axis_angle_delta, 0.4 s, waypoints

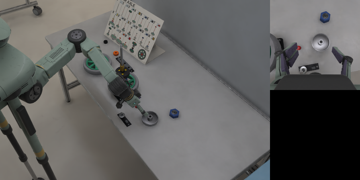R 591 -394 103, 44 -24 -87, -48 -88 0, 103. Base. Camera -209 -959 1334, 53 40 -75, 60 -80 0

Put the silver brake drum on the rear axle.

position: 1.7 -4.1 -2.9; rotation: -0.89 -0.31 -0.34 0.4
base: 0.0 0.0 0.0
